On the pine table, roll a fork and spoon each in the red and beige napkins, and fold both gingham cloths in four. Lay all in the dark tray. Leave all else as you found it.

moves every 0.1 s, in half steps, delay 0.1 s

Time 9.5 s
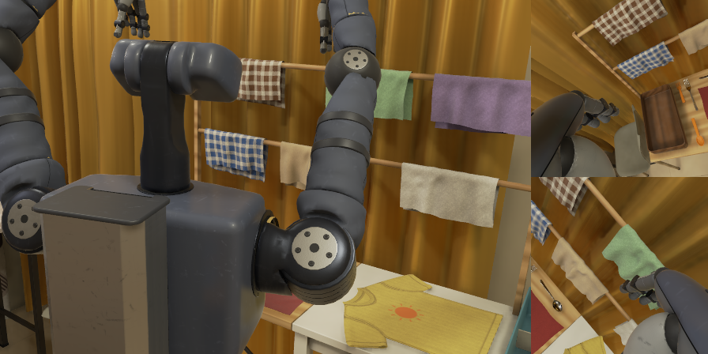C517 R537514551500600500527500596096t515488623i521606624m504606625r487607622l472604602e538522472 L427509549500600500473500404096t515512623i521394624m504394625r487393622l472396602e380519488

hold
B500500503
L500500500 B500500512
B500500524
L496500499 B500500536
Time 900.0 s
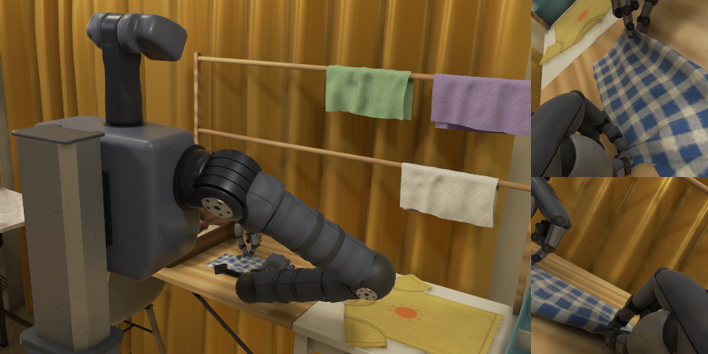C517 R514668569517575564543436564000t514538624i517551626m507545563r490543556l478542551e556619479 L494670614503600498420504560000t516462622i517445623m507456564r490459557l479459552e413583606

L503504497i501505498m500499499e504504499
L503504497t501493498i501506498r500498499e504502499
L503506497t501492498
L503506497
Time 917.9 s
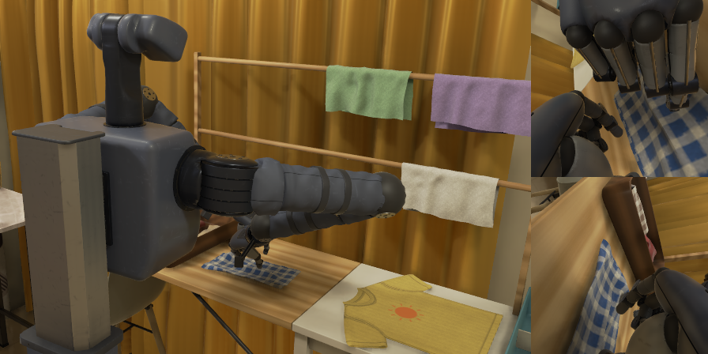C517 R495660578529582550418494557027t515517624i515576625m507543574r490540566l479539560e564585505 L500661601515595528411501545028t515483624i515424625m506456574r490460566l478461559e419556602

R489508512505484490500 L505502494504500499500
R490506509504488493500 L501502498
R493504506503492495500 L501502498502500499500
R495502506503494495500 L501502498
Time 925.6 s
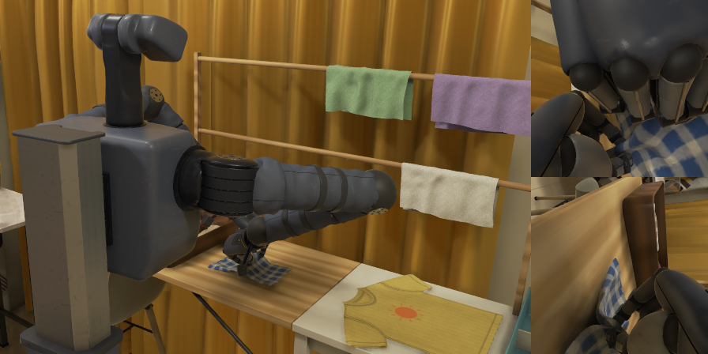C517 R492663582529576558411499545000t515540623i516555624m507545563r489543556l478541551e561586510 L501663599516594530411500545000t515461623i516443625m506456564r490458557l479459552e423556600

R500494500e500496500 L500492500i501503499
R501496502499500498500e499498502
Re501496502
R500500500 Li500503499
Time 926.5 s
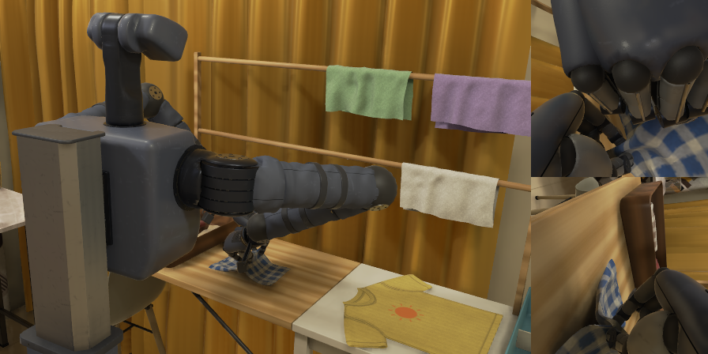C517 R492661582529576557411500545000t515540623i516555624m507545563r489543556l478541551e561584511 L501661599516594530411500545000t515461623i516444624m507456565r490458558l479459552e423555600

R500484500 L500484500
R500480500 L500480500
R498478501 L501476502
R499474502 L499474502501500502500
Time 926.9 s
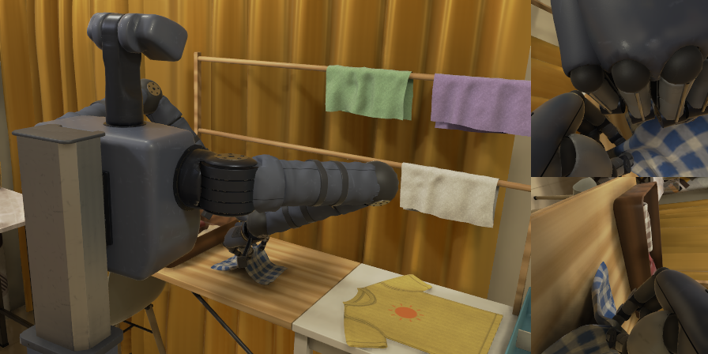C517 R492657582529576557411500545000t515540623i516555624m507545563r489543556l478541551e562581511 L501658600516594530411501545000t515461623i516444624m507456565r490458558l479459552e422552600

R499472502 L498472501
R501470502 L500470500
R500468500 L501470502
R501468502 L501468502
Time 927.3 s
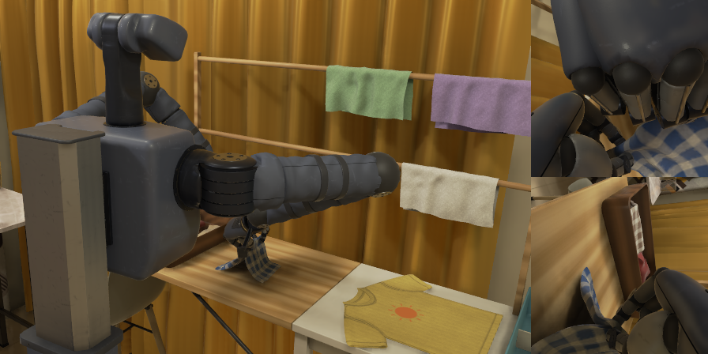C517 R492651582529576558411500545000t515540623i516555624m507545563r489543556l478541551e562576511 L501651600515594531411500545000t515461623i516444624m507456565r490458558l479459552e420547599

R499468502 L501468502
R498470501 L501470502
R500472500e496472501 L498472501
R501474502e498468501 L501472502
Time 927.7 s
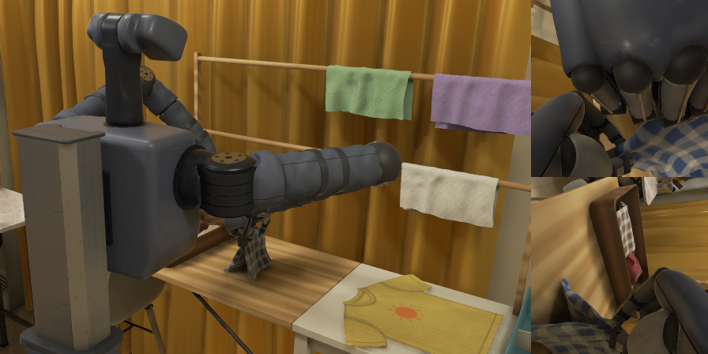C517 R492644583529576558411500545000t515540623i516555624m507545563r489543556l478541551e562570510 L501645600515594531411500545000t515461623i516444624m507456565r490458558l479459552e418542598

R499476502 L501476502
R500478500 L501480502
R500482500 L500484500
R501488502 L500488500
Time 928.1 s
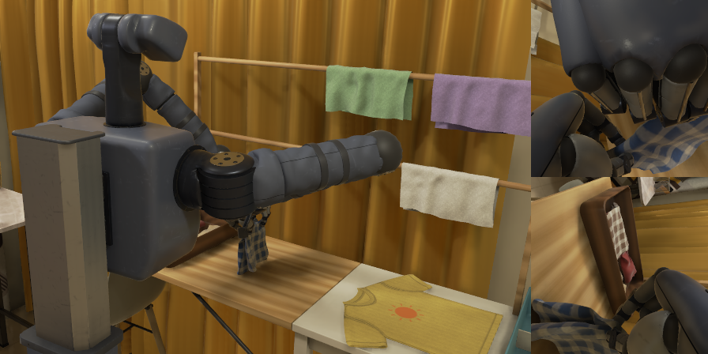C517 R492639583529576558411500545000t515540623i516555624m507545563r489543556l478541551e562565510 L501640601515594530411500545000t515461623i516444624m507456565r490458558l479459552e416539597

R500492500 L500492500
R500496500
L500498500
hold
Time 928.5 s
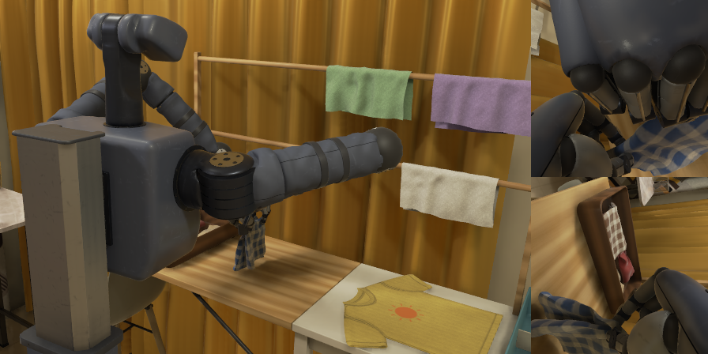C517 R492638583529576557411500545000t515540623i516555624m507545563r489543556l478541551e562563510 L501638601515594530411500545000t515461623i516444624m507456565r490458558l479459552e416538597

hold
hold
hold
hold
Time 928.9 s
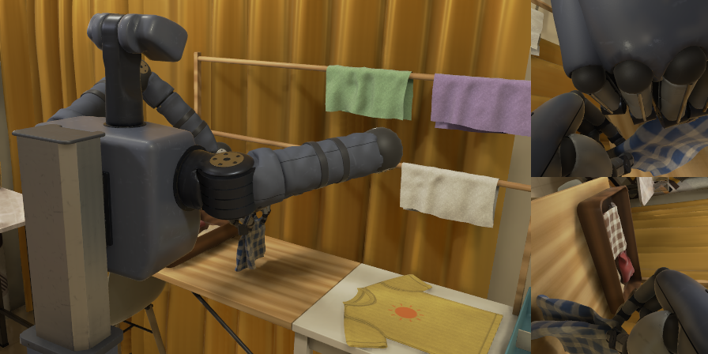C517 R492638583529576557411500545000t515540623i516555624m507545563r489543556l478541551e562563510 L501638601515594530411500545000t515461623i516444624m507456565r490458558l479459552e415538597

hold
hold
hold
hold
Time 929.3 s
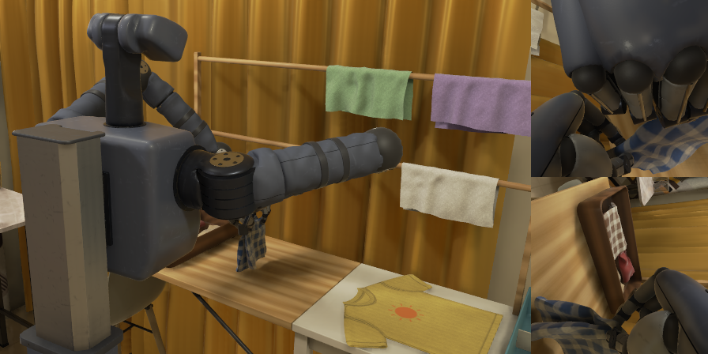C517 R492638583529576557411500545000t515540623i516555624m507545563r489543556l478541551e562563510 L501638601515594530411500545000t515461623i516444624m507456565r490458558l479459552e415538597

hold
hold
hold
hold
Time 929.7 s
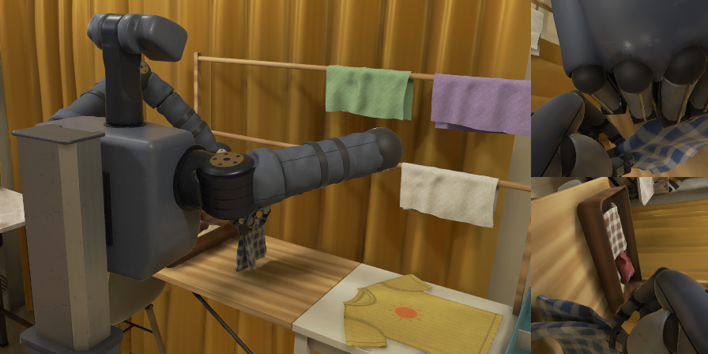C517 R492638583529576557411500545000t515540623i516555624m507545563r489543556l478541551e562563510 L501638601515594530411500545000t515461623i516444624m507456565r490458558l479459552e416538597

hold
hold
hold
hold
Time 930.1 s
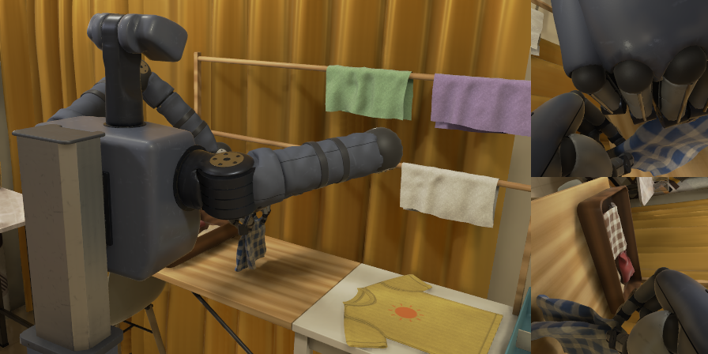C517 R492638583529576557411500545000t515540623i516555624m507545563r489543556l478541551e562563510 L501638601515594530411500545000t515461623i516444624m507456565r490458558l479459552e416538597

R500496500 L498496501
R500486500e500486500 L498484501e497488503
R500470500e500470500 L500468500e497472503
R498458501e500458500 L499458498e498460501
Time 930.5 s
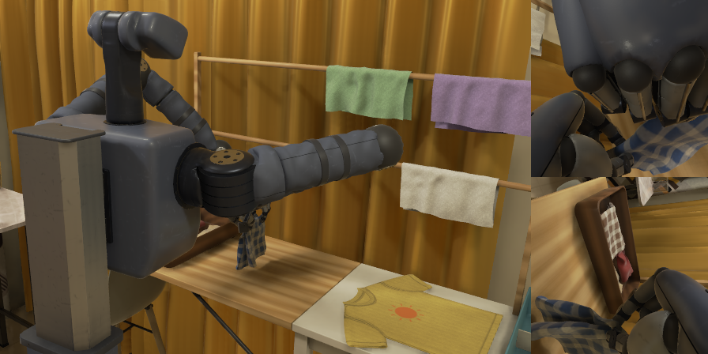C517 R492635583529576557411500545000t515540623i516555624m507545563r489543556l478541551e562561510 L501635601515594530411500545000t515461623i516444624m507456565r490458558l479459552e415537597

R499454498e499456498 L499456498e498458499
R499458498e499460498 L500458500e500460500
R500472500e501470502 L500472500e502468501
R501488502 L500490500e503486503
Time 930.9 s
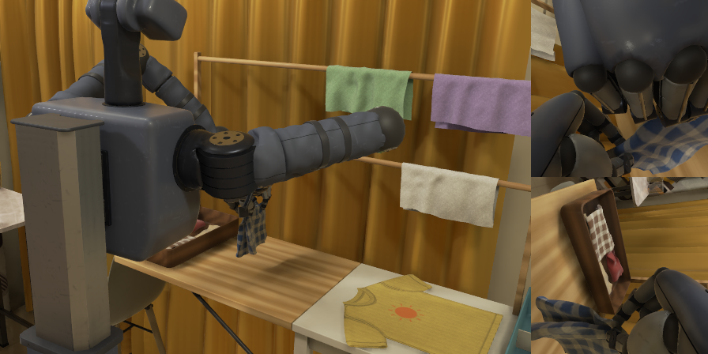C517 R492626583529576558411500545000t515540623i516555624m507545563r489543556l478541551e562552509 L501626601515594531411500545000t515461623i516444624m507456565r490458558l479459552e415528597

Le502498501
hold
hold
hold
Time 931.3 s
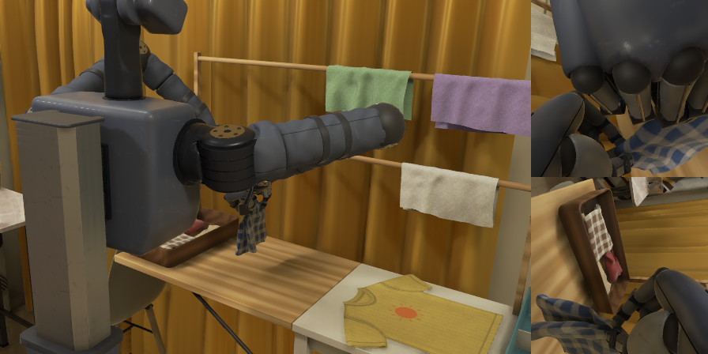C517 R492625583529576557411500545000t515540623i516555624m507545563r489543556l478541551e562550510 L501626601515594530411500545000t515461623i516444624m507456565r490458558l479459552e415526597

hold
hold
hold
hold
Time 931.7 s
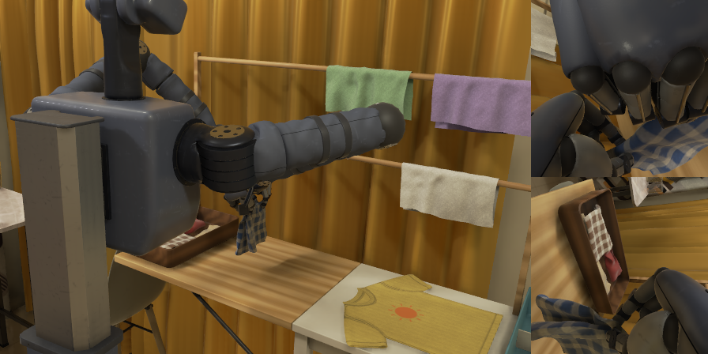C517 R492625583529576557411500545000t515540623i516555624m507545563r489543556l478541551e562550510 L501626601515594530411500545000t515461623i516444624m507456565r490458558l479459552e415526597

hold
R495500506501500502500 L495498506
R490500516501502504500 L490498516501502502500
R481500529501502504500 L483500528503502503500
R476500539504502505500 L478502538504502505500
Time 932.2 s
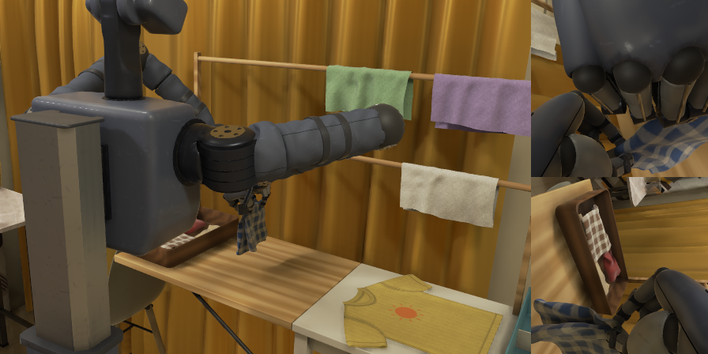C517 R491625585528577558411499546000t515540623i516555624m507545563r489543556l478541551e561551511 L500625602515594531411499546000t515461623i516444624m507456565r490458558l479459552e413527598

R470500547504502507500 L472502546502502508500
R468500552504502507500 L469500551502502508500
R466500554504504507500 L468498554504504507500
R464498555505504509500 L466500554505504509500
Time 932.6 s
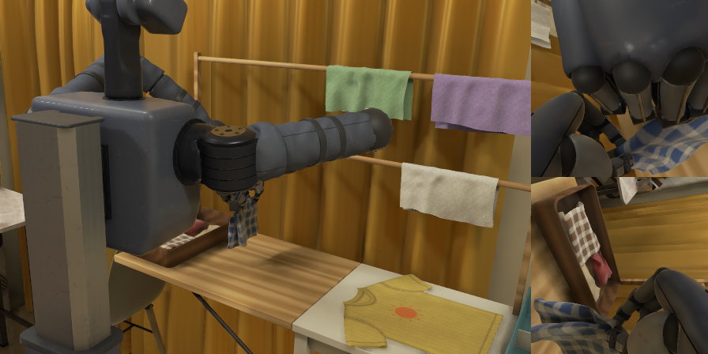C517 R485625595526576559412494547000t515540623i516555624m507545563r489543556l478541551e557555520 L494625612511594533412494547000t515461623i516444624m507456565r490458558l479459552e407530602

R464498555505502509500e472520540 L468500552505504509500
R467500550504502507500e472518538 L471500549504504507500
R472500544506504507500e474516533 L472500544504502507500
R472500540506504507500e476520530 L474498539504502507500
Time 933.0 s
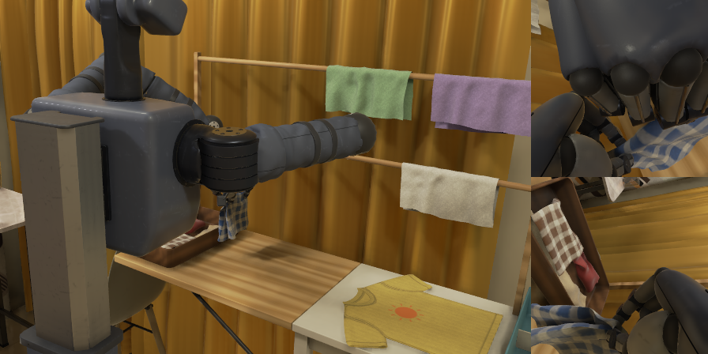C517 R477625607523576560414487549000t515540623i516555624m507545563r489543556l478541551e551559529 L487626624506593536414487549000t515461623i516444624m507456565r490458558l479459552e400534605

R472498538504502505500e476522526 L474500537504504505500e476520509
R472500538504502505500e476520526 L476500539504504505500e472530513
R473498542504504507500 L475500541504502505500e474530512
R472500540504504507500 L472500540504502505500
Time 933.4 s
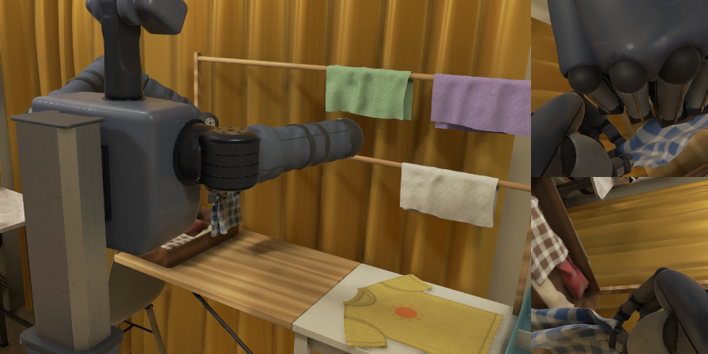C517 R471625616521575562416482551000t515540623i516555624m507545563r489543556l478541551e545563535 L481626633503592538416481551000t515461623i516444624m507456565r490458558l479459552e395538607

R472500538504504505500 L474498537504504507500
R472500538504502505500 L476500537504504507500
R472500538504502505500 L475500535504502505500
R471498536506502505500 L473500535504502505500
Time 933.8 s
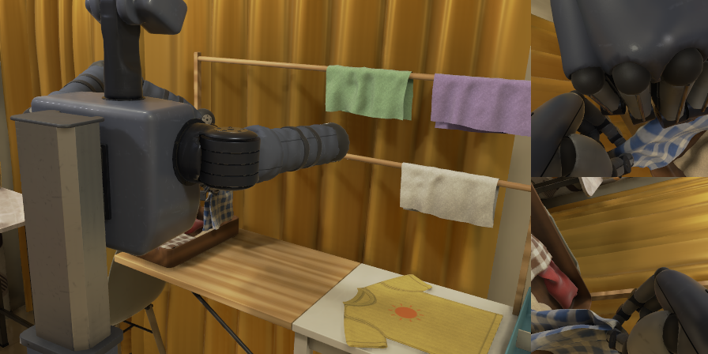C517 R465626625519575563418477552000t515540623i516555624m507545563r489543556l478541551e539567541 L475626642500591541418476552000t515461623i516444624m507456565r490458558l479459552e392542608

R471500534506502505500 L471498536504502505500
R469500535504502505500 L470500532504502505500
R468500533504502505500 L469500530504502505500e484512503
R467498531504502505500 L467500531504500505500e483518505
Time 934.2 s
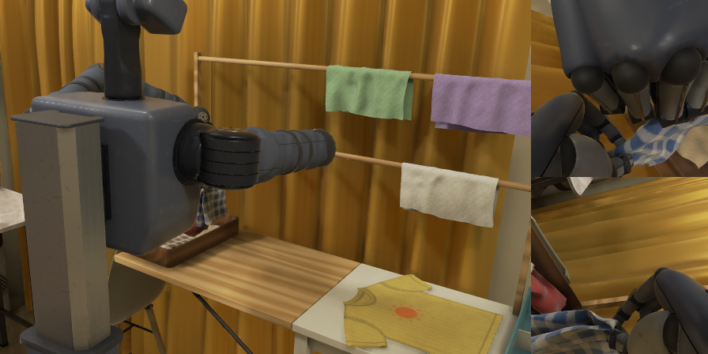C517 R458626633518574565420472553000t515540623i516555624m507545563r489543556l478541551e532572545 L469626649497590543420472553000t515461623i516444624m507456565r490458558l479459552e390543609

R464500532504500507500 L464500534504500507500e484514503
R459502531506500507500 L462502532504500507500
R459502531506500507500e456518520 L460502533504500505500
R459502531504500505500e455514518 L459502531504500505500
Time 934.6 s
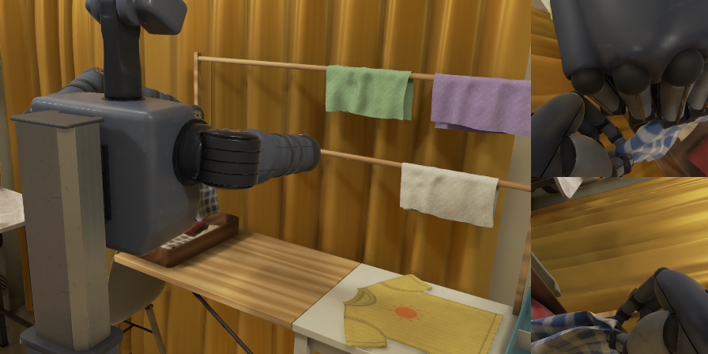C517 R450626640515572567422467553000t515540623i516555624m507545563r489543556l478541551e524576549 L461626657493589546422467552000t515461623i516444624m507456565r490458558l479459552e386546609

R468500524504500505500e466522510 L468502524504500505500
R477502515e480522502 L478502517
R492500507e488516502 L490500507
Re498508499 L498498501501500502500
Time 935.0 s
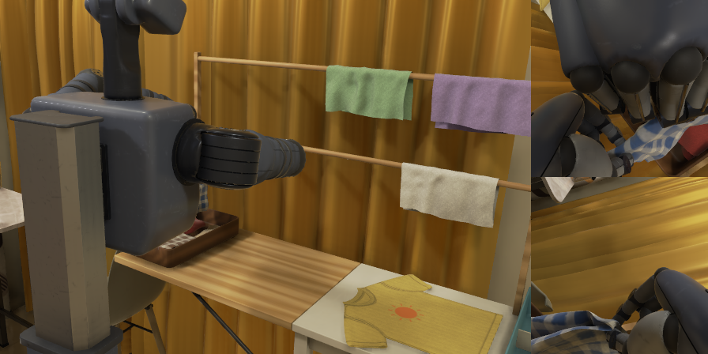C517 R442626646512571569423463552000t515540623i516555624m507545563r489543556l478541551e516580552 L453626663490587548423463552000t515461623i516444624m507456565r490458558l479459552e383547609

R502500499
hold
hold
hold
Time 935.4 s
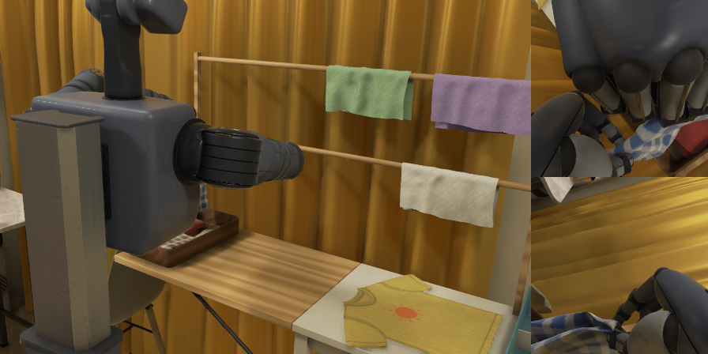C517 R442626646512571569423463552000t515540623i516555624m507545563r489543556l478541551e516581551 L453626663489587548423462552000t515461623i516444624m507456565r490458558l479459552e384547609

L500500500
hold
hold
hold
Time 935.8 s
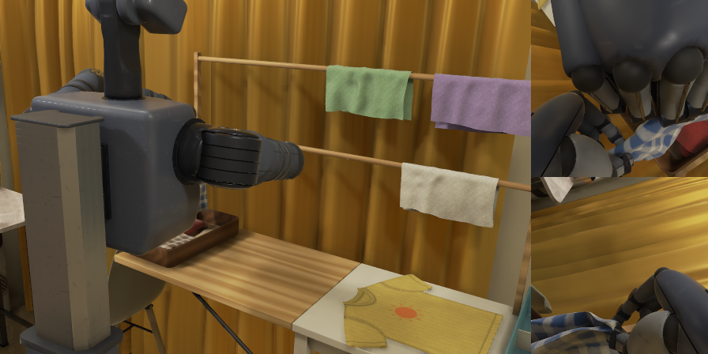C517 R442626646512571569423463552000t515540623i516555624m507545563r489543556l478541551e516581551 L453626663490587548423462552000t515461623i516444624m507456565r490458558l479459552e384547609

hold
hold
hold
hold
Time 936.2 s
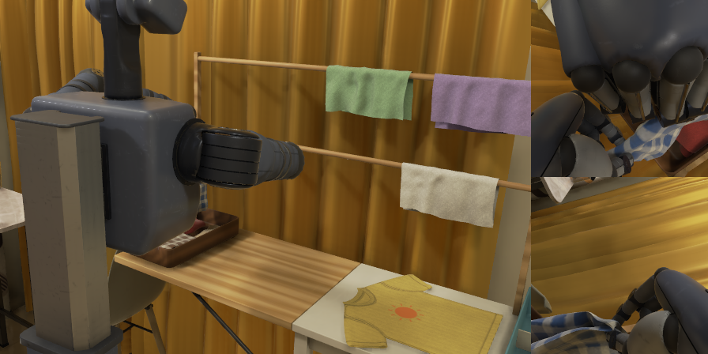C517 R442626646512571569423463552000t515540623i516555624m507545563r489543556l478541551e516581551 L453626663490587548423462552000t515461623i516444624m507456565r490458558l479459552e384547609

hold
hold
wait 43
R490500507501500502500 L491500505
R477500515503500503500 L479500513502500501500
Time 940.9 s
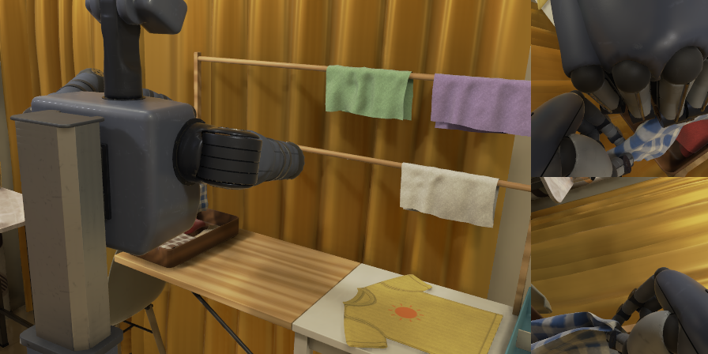C517 R442626647512571569423463552000t515540623i516555624m507545563r489543556l478541551e516581551 L453626663490587548423462552000t515461623i516444624m507456565r490458558l479459552e384547609

R465502521503498503500 L465502523503500503500
R456504528504500505500 L457504530504500505500
R454504528504500505500 L455504530504500505500
R458504525 L458506527
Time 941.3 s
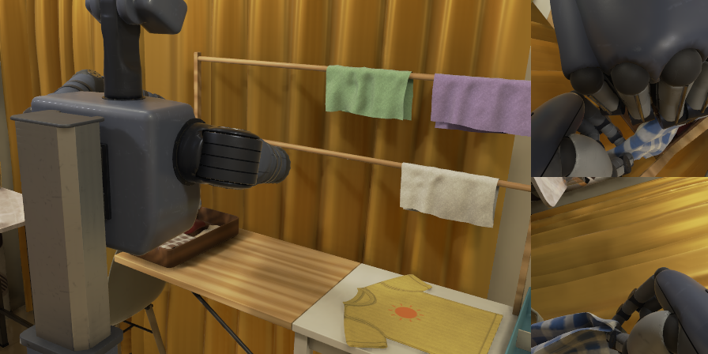C517 R434627652510570571424459551000t515540623i516555624m507545563r489543556l478541551e507584553 L445627668487586550424459551000t515461623i516444624m507456565r490458558l479459552e381548609

R467510522 L465510523501500502500
R472516519 L472516519
R477522513 L479520515
R484524509 L484524509
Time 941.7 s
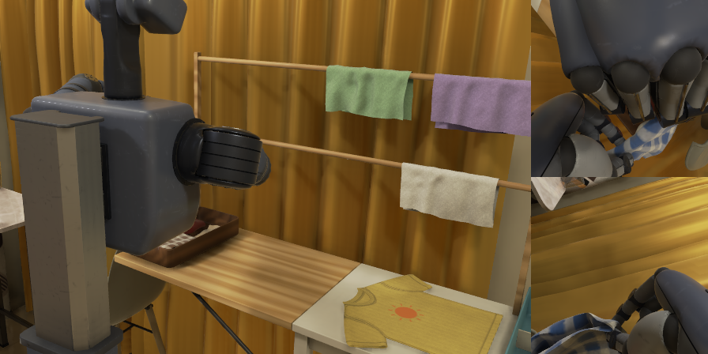C517 R426630657509570571424458551000t515540623i516555624m507545563r489543556l478541551e496586555 L437630673486585550425458551000t515461623i516444624m507456565r490458558l479459552e378551609

R493522504 L493522504
R500520500 L500520500
R504518499 L504520499
R503518497e497510497 L504518499
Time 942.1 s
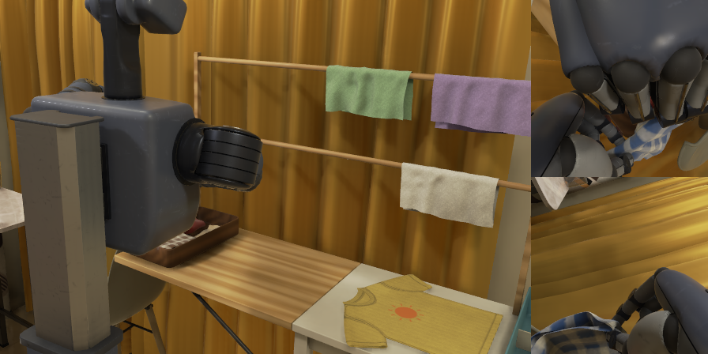C517 R425635658509570571424458550000t515540623i516555624m507545563r489543556l478541551e491590554 L436635674486585550425458551000t515461623i516444624m507456565r490458558l479459552e378554610

R501516498e498506499 L503516497
R501512498e499506498 L503512497
R507510496e507508496 L507508494
R512506492 L510506491
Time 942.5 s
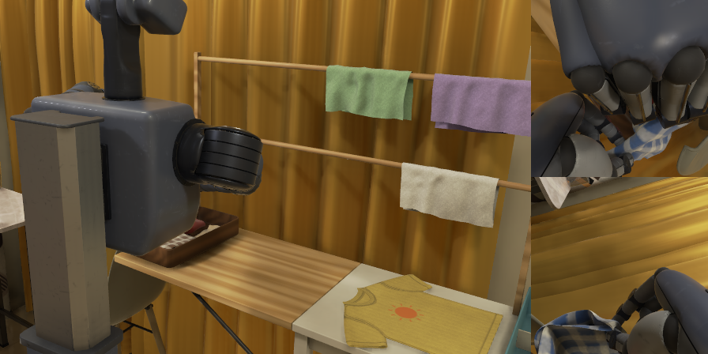C517 R425638657509570571424458550000t515540623i516555624m507545563r489543556l478541551e490592553 L437638674486585550425458551000t515461623i516444624m507456565r490458558l479459552e379556610

R517504488 L517506488
R523504485 L521504487
R523504485e532520488 L523504485
R523504485 L522504483
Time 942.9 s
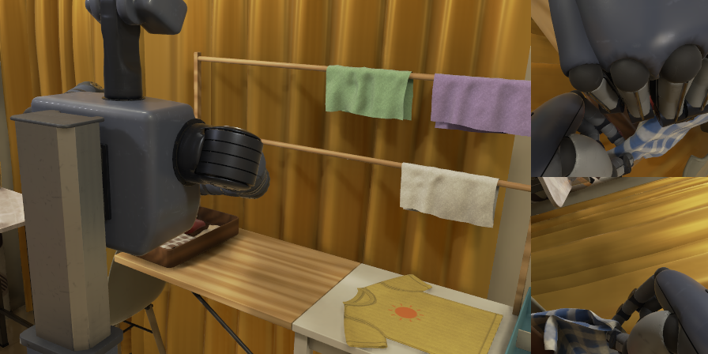C517 R430639655509570571424458550000t515540623i516555624m507545563r489543556l478541551e495594552 L440639671486585550425458551000t515461623i516444624m507456565r490458558l479459552e381556610

R523506485 L522504483
R523508485 L523506485e506506500
R523508485 L523508485e506508500
R523508485 L523508485e511504501
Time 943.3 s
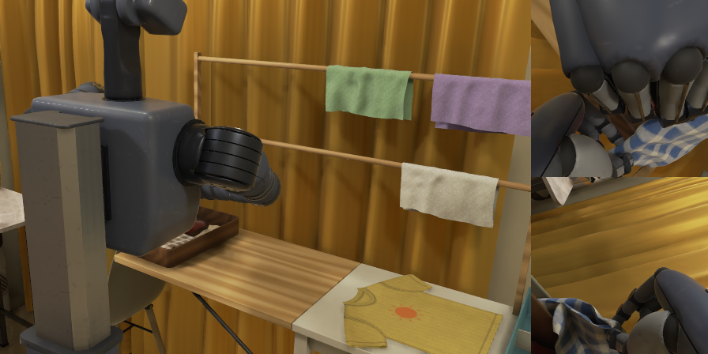C517 R434641651509570571424458550000t515540623i516555624m507545563r489543556l478541551e502597549 L445641668486585550425458551000t515461623i516444624m507456565r490458558l479459552e383556610

R517506488 L517506488
R512506492 L512506490
R505502496
hold
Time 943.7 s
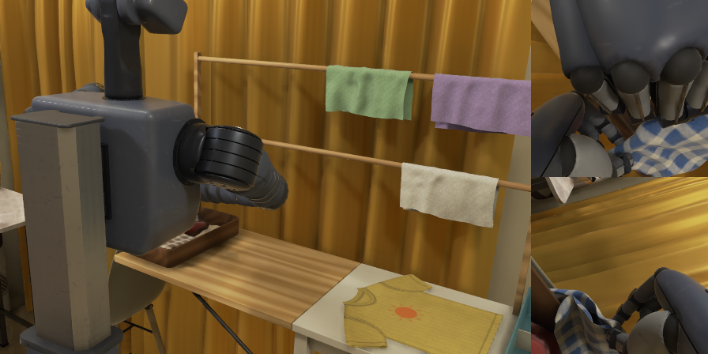C517 R438642649509570571425458551000t515540623i516555624m507545563r489543556l478541551e506599547 L449642666486585550425458551000t515461623i516444624m507456565r490458558l479459552e385557610

L500500500
hold
hold
R503500497 L503498497
R507500494 L507500494
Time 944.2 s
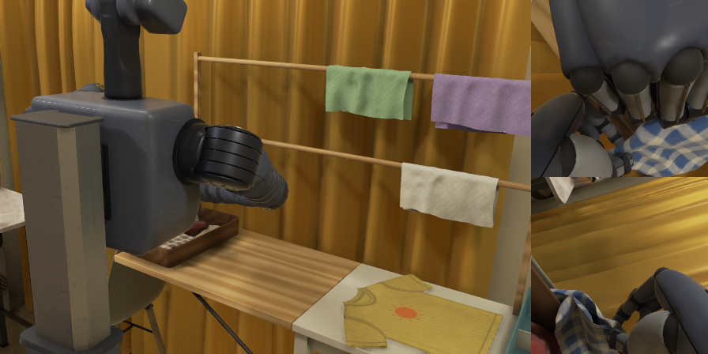C517 R438642649509570571424458550000t515540623i516555624m507545563r489543556l478541551e507599547 L449642666486585550425458551000t515461623i516444624m507456565r490458558l479459552e385557610

R512502492 L512500492
R517502488 L517502488
R521502487 L521502485
R521502485 L521502485
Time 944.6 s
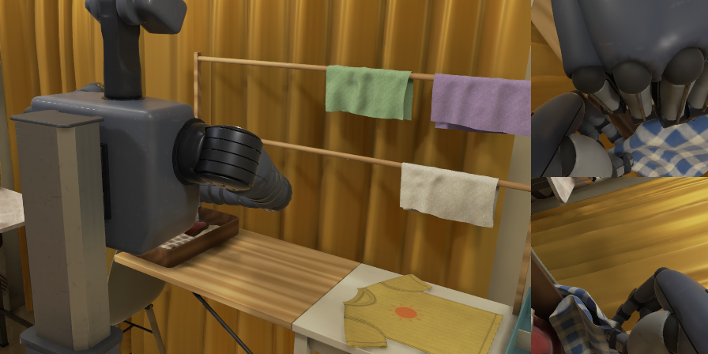C517 R440642647509570571424458550000t515540623i516555624m507545563r489543556l478541551e510600546 L451642664486585550425458551000t515461623i516444624m507456565r490458558l479459552e386557610

R521504485 L519502488
R519504488 L519504488
R517506488 L519506486
R517508488 L517508488
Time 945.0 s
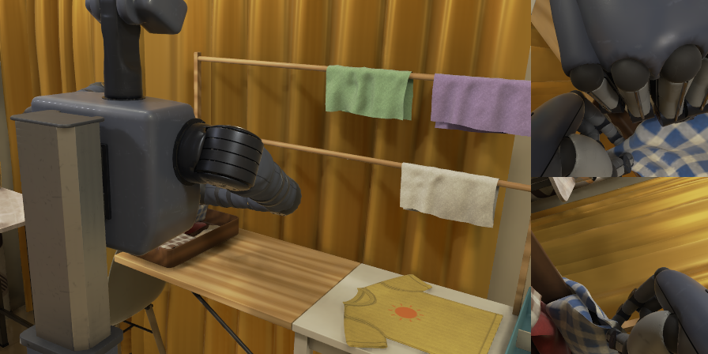C517 R445643645509570571424458550000t515540623i516555624m507545563r489543556l478541551e515601544 L456643661486585550425458551000t515461623i516444624m507456565r490458558l479459552e389556610

R514510490 L515510489
R514512490 L514512490
R514512490 L514512490
R514514490 L514512490
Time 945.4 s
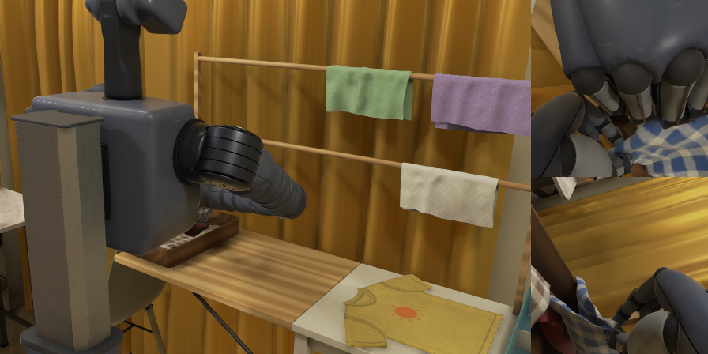C517 R448645642509570571424458550000t515540623i516555624m507545563r489543556l478541551e518603541 L459645659486585550425458551000t515461623i516444624m507456565r490458558l479459552e392557610

R516516491 L514514492
R514514492 L514516492
R512516492 L512516490
R512518490 L512518490
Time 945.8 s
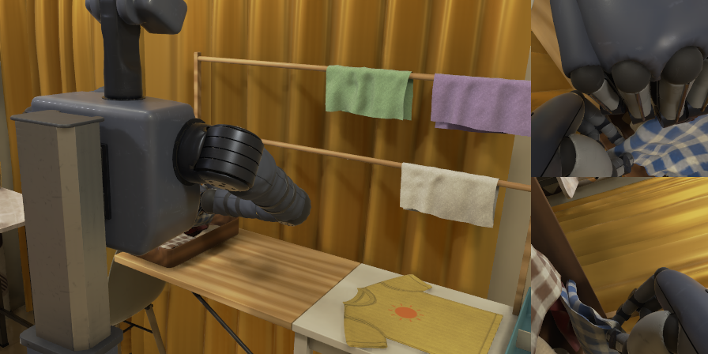C517 R451648640509570571424458550000t515540623i516555624m507545563r489543556l478541551e520605538 L462649657486585550425458551000t515461623i516444624m507456565r490458558l479459552e395559610

R514520490 L512520492
R512522492 L512520492
R512522492 L512520490
R510518493 L510520493
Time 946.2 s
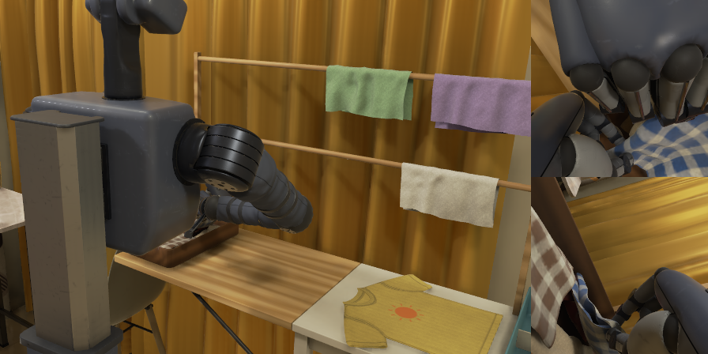C517 R454653638509570571424458550000t515540623i516555624m507545563r489543556l478541551e521609535 L465653655486585550425458551000t515461623i516444624m507456565r490458558l479459552e397561610

R507514496 L507514496
R505510496 L505508496
hold
hold
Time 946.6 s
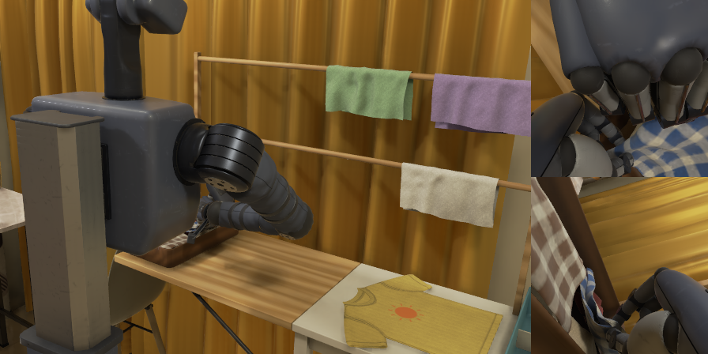C517 R456656637509570571424458551000t515540623i516555624m507545563r489543556l478541551e521611533 L467656654486585550425458551000t515461623i516444624m507456565r490458558l479459552e399564610

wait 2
L500500500
R500500500
hold
R500504500 L500504500
R500508500 L500508500
R499510502 L500510500
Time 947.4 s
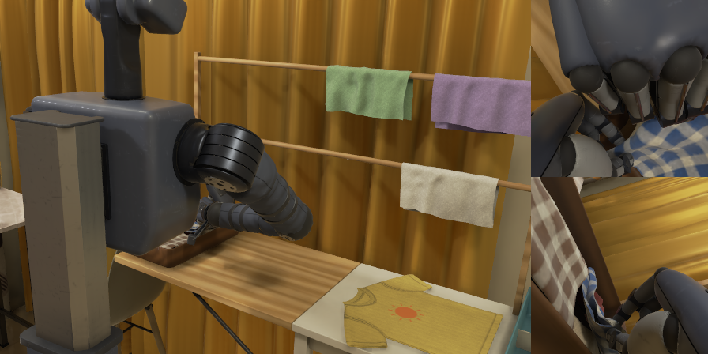C517 R456657637509570571424458550000t515540623i516555624m507545563r489543556l478541551e521612533 L467657654486585550425458551000t515461623i516444624m507456565r490458558l479459552e399564610

R499510502e494506500 L501510502
R500506500e498502501
hold
hold
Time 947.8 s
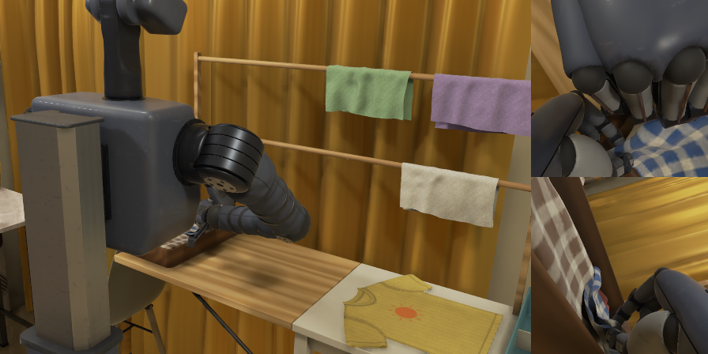C517 R456659637509570571424458550000t515540623i516555624m507545563r489543556l478541551e520613532 L467659654486585550425458551000t515461623i516444624m507456565r490458558l479459552e400566609

R502500499
L498500501
Ll500500501
R498500501t501505498i501495498m500500502r500500501l500500501 Lt500501500i500499500m500500502r500500502
Rt501494501i500505501m500499505r501497503l501497503 Lt500508501i499493501m500502504r500502503l500502504
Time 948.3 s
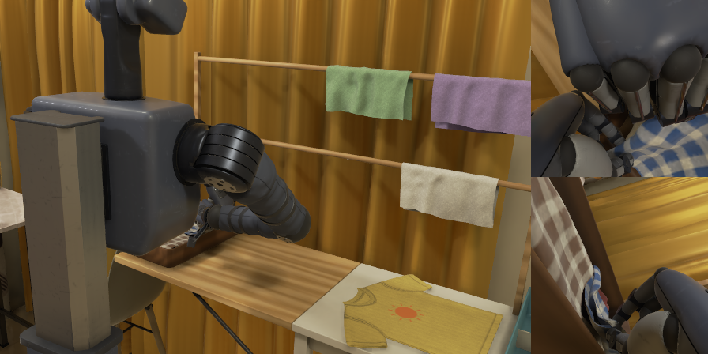C517 R456659637509570571424458550000t515540623i516555624m507545563r489543556l478541551e520613532 L467659654486585550425458551000t515461623i516444624m507456565r490458558l478459553e400566609

Rt500485501i499513501m500500507r501497507l501498505 Lt500513501i499488501m499501508r501503505l501503504
Rt500484502i498514502m500499505r500498508 Lt500513501i499489501r500501506l501502505
Rm500500502r500500506 Ll501501504
Rm500500502l500500502 Lm500500502r500499503l500500503
